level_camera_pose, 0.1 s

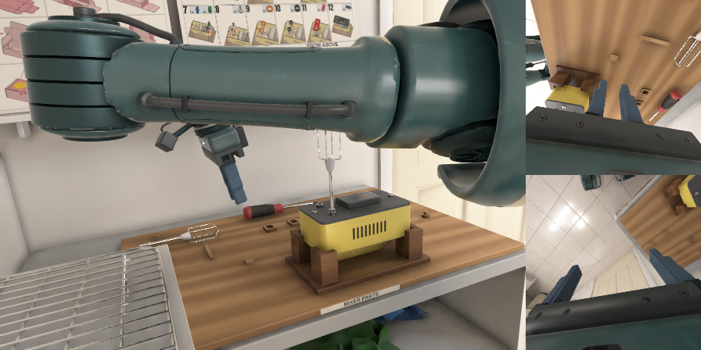R 485 -23 615, 0 100 0, -99 0 16, 110. L -62 185 605, 21 97 7, -34 1 94, 22. Base. Camera 1213, -2 25 97, 100 9 0
R621494404500600500401500516110 L485546401521597507466501594022 B500500500

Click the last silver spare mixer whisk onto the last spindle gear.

L472553410494600498465500594022
